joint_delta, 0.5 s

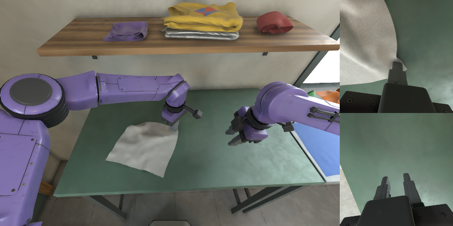R joints 139 70 53 133 -50 -88 -9, 405 -212 88, 17 17 -97, 98 2 18, 30. L joints 111 9 65 83 89 86 -89, 503 -18 13, 0 0 -100, 77 -63 0, 0. Torso joints 605. Base. Head 0 48. Camera 128 0 520, 67 0 -74, 0 -100 0

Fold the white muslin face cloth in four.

R499500500499500501499500 L481430511427505513506500 B500500500
